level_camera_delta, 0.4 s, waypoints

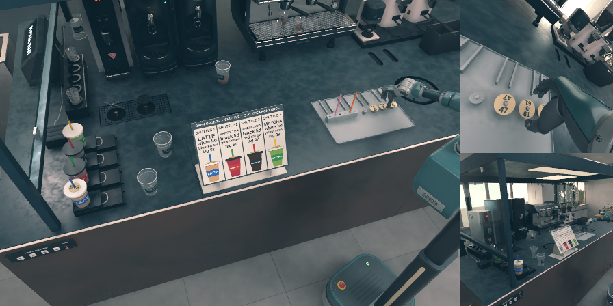R 858 1375 1522, 0 100 3, 0 -3 100, 59, tips 15 10 124, 24 84 126, 7 84 126, -10 40 66, -21 39 59. Base. Camera 1438, 0 77 64, 100 0 0

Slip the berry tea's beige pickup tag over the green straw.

R499529500499500501499i500500500m500500500r500500499l501500500 B500500500
